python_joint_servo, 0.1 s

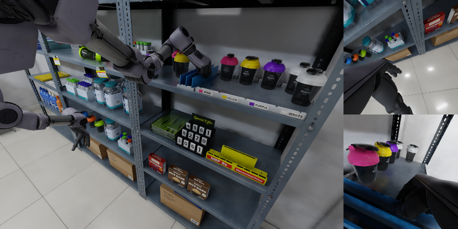R joints 51 -3 53 -43 -92 105, 688 -361 1302, 37 -7 -93, -20 -98 0, 9, tips 15 35 125, 21 59 126, 5 59 126, -11 40 66, -27 38 59. L joints 0 -3 63 -11 -56 14, 330 263 858, -50 0 -87, -85 -18 49, 96, tips 15 12 123, 26 -105 124, 5 -106 125, -16 -106 122, -40 -102 103. Torso joints 762. Base. Camera -137 -516 1529, 80 32 -50, 39 -92 3
right.servo_j([0.888, -0.053, 0.930, -0.749, -1.606, 1.829])
right.gripper.move(0.009)
right.move_thumb(0.015, 0.035, 0.125)
right.move_index(0.021, 0.059, 0.126)
right.move_middle(0.005, 0.059, 0.126)
right.move_ring(-0.011, 0.040, 0.066)
right.move_little(-0.027, 0.038, 0.059)
left.servo_j([-0.003, -0.052, 1.097, -0.195, -0.983, 0.246])
left.gripper.move(0.096)
left.move_thumb(0.015, 0.012, 0.123)
left.move_index(0.026, -0.105, 0.124)
left.move_middle(0.005, -0.106, 0.125)
left.move_ring(-0.016, -0.106, 0.122)
left.move_little(-0.040, -0.102, 0.103)
torso.move(0.762)
base.move(0.000, 0.000, 0.000)

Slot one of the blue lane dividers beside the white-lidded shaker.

right.gripper.move(0.000)
right.move_thumb(0.015, 0.041, 0.125)
right.move_index(0.020, 0.052, 0.126)
right.move_middle(0.005, 0.054, 0.125)
